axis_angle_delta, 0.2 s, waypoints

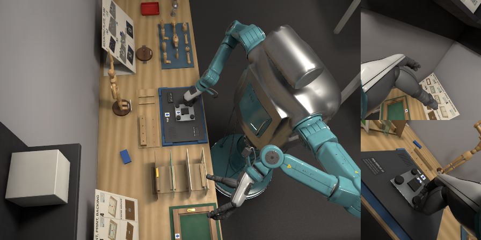R 289 -290 55, -2 0 -100, 100 -9 -2, 8, tips 11 30 124, 16 63 125, 7 44 70. L 510 309 609, 79 -37 -49, -37 -92 11, 96, tips 15 12 123, 21 -106 124, 4 -106 125. Base. Camera 705 472 1591, -19 -40 -90, -92 38 3

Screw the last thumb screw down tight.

right position: -0.1 0.3 0.0; rotation: 0.80 0.59 0.12 0.3; gripper: 0.2; thumb: 0.6 -0.2 0.0; index: -0.1 0.2 0.0; middle: 0.0 0.0 0.0
left position: 0.0 0.1 0.0; rotation: -0.33 0.88 0.34 0.1
